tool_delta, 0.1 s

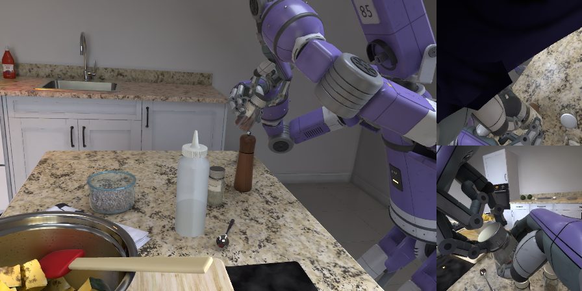R 98 194 903, 7 67 -74, -87 -32 -38, 39, tips 14 19 124, 23 73 125, 7 74 126, -10 43 56. L 122 144 895, -41 89 22, -91 -42 -2, 32, tips 16 -22 124, 25 -71 125, 6 -69 125, -10 -43 56. Camera 1353, 2 30 95, 100 -8 0

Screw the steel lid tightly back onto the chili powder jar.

R501499499500500500485t506542484i498476492m499478492r500499500 L501501501500500500485t505458482i497524492m499520491r500500500
